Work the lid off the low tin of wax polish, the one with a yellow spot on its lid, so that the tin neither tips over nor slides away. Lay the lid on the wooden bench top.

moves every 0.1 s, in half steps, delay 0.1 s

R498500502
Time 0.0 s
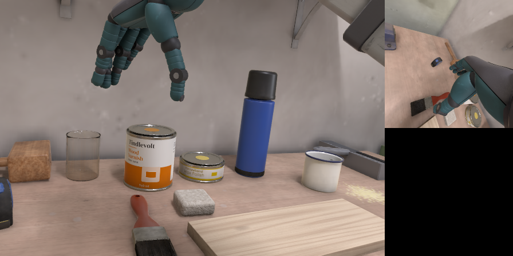C512 R485507350500600500410500544093t515490622i521603619m504605623r487605619l472601598e526470326

Rt500498500i500502499
Rt500491498i500510495m500506497r500503499
Rt499483493i500517490m500511493r500507496l499506496
Rt500478487i500521485m500518488r500519488l498513490
Rt500482485i500516485m500517486r500520485l497519483
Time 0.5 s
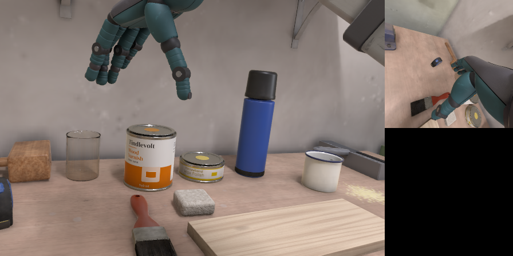C512 R485507350500600500410500544093t514477618i521617612m504614618r487611617l471605596e526470326

Rt500490491i500510490r500516487l498516482
Rt500496496i500504495m500509492r500506494
Rt500499498r500505495
Ri500499501m500501499r500501499l500499501
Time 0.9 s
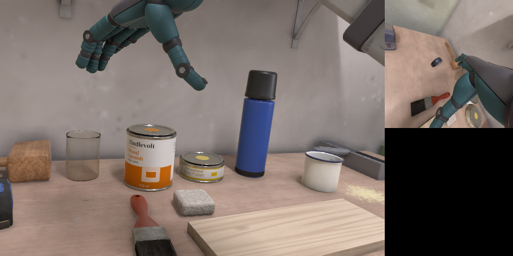C512 R485507350500600500410500544093t515463607i521630600m504630604r487629603l468624577e526470326

R505504515500502500500t500503501i500495505m500495505r500494505l501496505
R511508533500506500500t500507504i500492507m500491508r500494505l502494508
R518514558502510500500t500509507i500494505m500495504r500494505l502494508
R528520581502514498500t500505504i500494505m500495504r500495504l501499502
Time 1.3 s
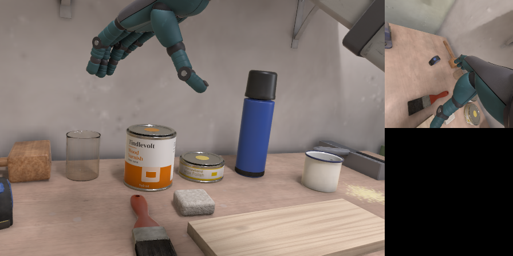C512 R487508354500600500412500547093t515467608i521624605m504625610r487626606l470619583e527471328

R533522592502516498500t500504504l501498502
R533522596504516498500t500503503
R533522596504516498500t501507505i500497501m500499500
R533522594504518498500t501500501i500499500m500499501
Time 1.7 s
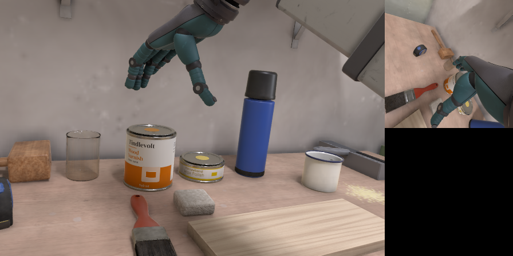C512 R494512374501600502418500557093t515473613i521619609m504621612r487621609l471616587e531474341

R533522596504518498500t500501501i500499501
R533522596504518498500t500506502i500496502m500498501
R533524596504518500500t500514506i500493504m500496502
R533526596506516501500t500497498i500502499m500501500
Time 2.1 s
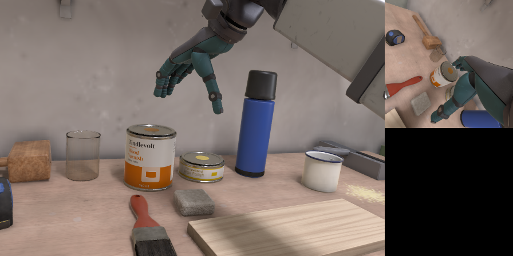C512 R502517395502600503426499568093t515479617i521616611m504620613r487621609l471616587e535478356

R529526593506516499500m500502499
R527530593504518498500m500502499
R525534593504518498500t500496498
R521540593504516498500
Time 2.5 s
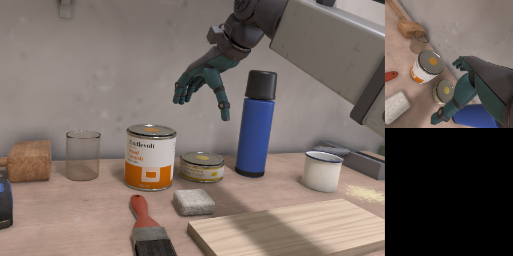C512 R509524416502600505435497576093t515475615i521619609m504621613r487621609l471616587e538482371

R514552584504516498500
R507568571504518498500
R503572553504516498500
R499566532504512498500
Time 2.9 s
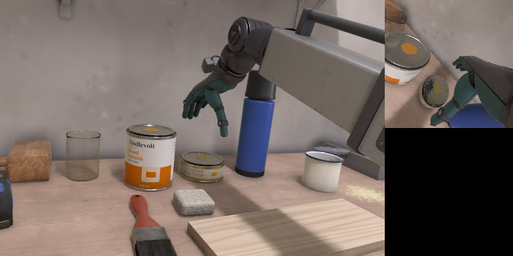C512 R512536433504600507446497584093t515474614i521619609m504621613r487621609l471616587e538492385

R498552518504508500500
R497536508504506500500
R500520502
R498506500
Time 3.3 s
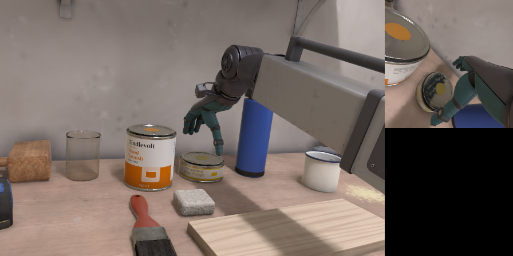C512 R512546437505600509451495587093t515474614i521619609m504621613r487621609l471616587e536502387

hold
hold
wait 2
R500520500t500503501i500498502m500498502r500498501l500500501
R500538498t500504502i500499501m500499501r500495504l501497503
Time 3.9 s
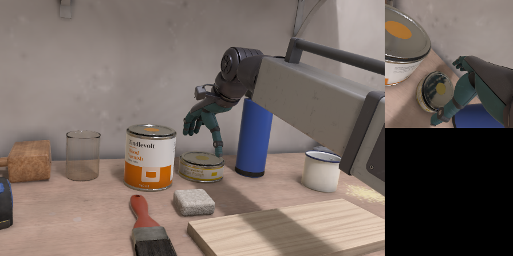C512 R512547437505599509451494587093t515474614i521619609m504620613r487621609l471616587e536503387

R500542498t500506502i500497501m500498500l501496504
R500536500t500501500i500497502m500498501r500501500l500499501
R500528500t500501500i500499501m500499500r500499500l500498502
R498516500t500506502i500496502m500498501l500499501
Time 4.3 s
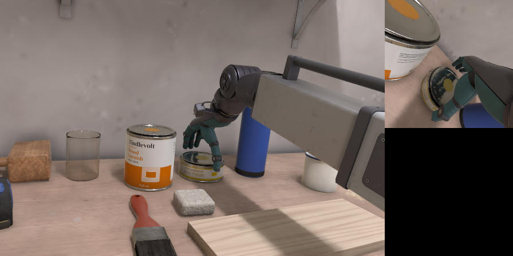C512 R513556437505599509451495587093t515479616i521616611m504618614r487618612l471613590e537510387

R498506500t500501500i500499501m500500501
Rt500501500i500499501m500501500
Rt500505502i500497501m500499500r500496503l500496503
Rt500501501i500498502m500497502r500499501l500497502
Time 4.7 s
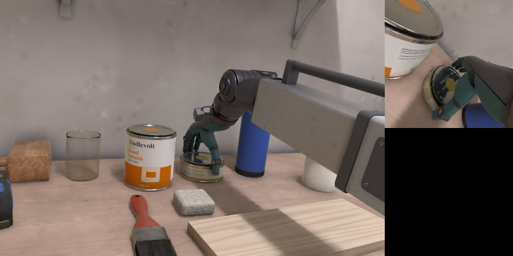C512 R513557437505599509451494587093t515481617i521614613m504618615r487616613l472612591e537512386

Rt500502501i500496503m500496503r500497502l500495504
Rt500500501i500496503m500497503r500496503l500495504
Rt500501501i500493504m500496503l500495504
Rt500501501i500494503m500495503r500495503l500495503
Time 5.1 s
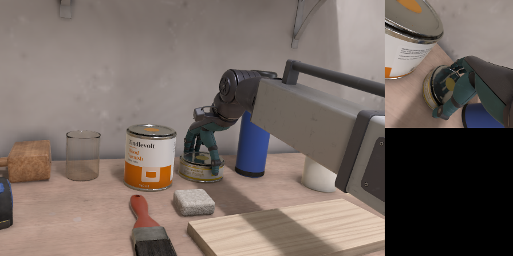C512 R513557437505599509451494587093t515484619i521609616m504614618r488611616l472605596e537512386

Rt500503501i500499500m500495503r500494503l500495503
Rm500495503r500494502
Rt500498499m500495503r500495501
Rm500495501r500495500
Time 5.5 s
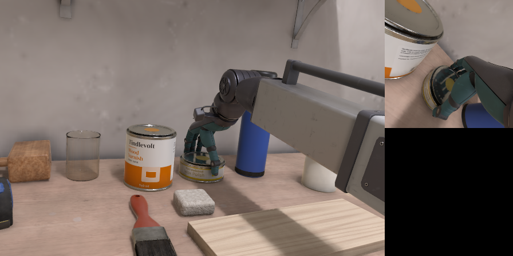C512 R513557436505599509451494587093t515485619i521608617m504607622r488604619l472600599e537512386

Rm500498500r500495500
Rt501509502i500496501m500498500r500499500
Rt501518504i500493502m500496501
Rt501523504i500490503m500494501
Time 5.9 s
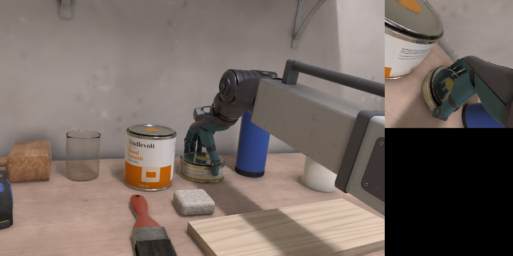C512 R513557436505599509451495587093t515486619i521606617m504605622r488602619l472599600e537512386

Rt499519503m500492501r500496501
Rt499516502i499489503m500490501r500493502
Rt498515502m501489502r501493502
hold
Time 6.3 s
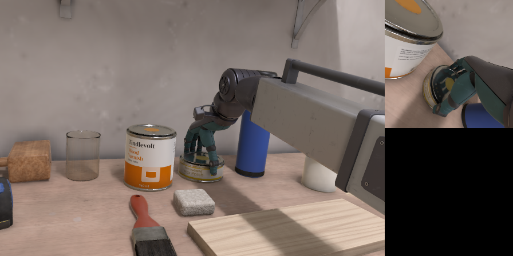C512 R513557436505600508450495587093t516489621i522607617m503607622r487603619l472599600e536512387

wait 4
R500502500500500500500t497513501i499492503m501493501r501497501
Rt496508500i499494502m501494501
R498502500500500500500t496505500i499495502m501495501r501497501
R498500500498500498500t497503500i499495502m501495501r501497501
